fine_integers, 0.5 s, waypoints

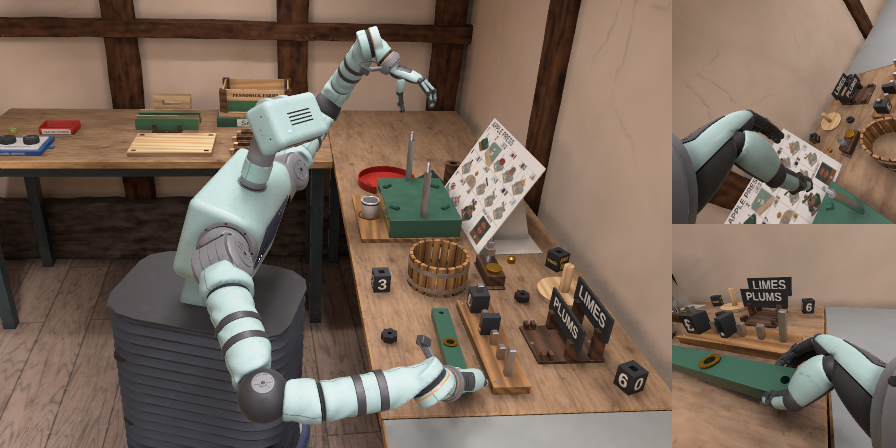R 619 -234 817, -15 72 -68, 98 20 0, 34, tips 13 12 104, 19 58 105, 4 59 106. L 440 362 1191, 26 -5 -96, -95 16 -26, 63, tips 13 -2 105, 11 -77 105, 2 -77 105. Base. Camera 540 -1265 1689, -16 87 -47, 98 20 3
61930,-23404,81750,-15297,-18785,-6706,3378,1298,1201,10449,1910,5809,10526,412,5869,10558,44023,36177,119122,-19071,22602,-3061,6272,1342,-180,10506,1147,-7729,10463,226,-7695,10535,0,0,0

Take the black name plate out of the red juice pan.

61361,-20886,90080,-17043,-21093,-4396,1908,1561,4578,9365,1734,3719,9727,354,4739,10196,43920,36224,119133,-19064,22600,-3074,6268,1324,-187,10508,1035,-7784,10440,299,-7677,10525,-7,-7,-6
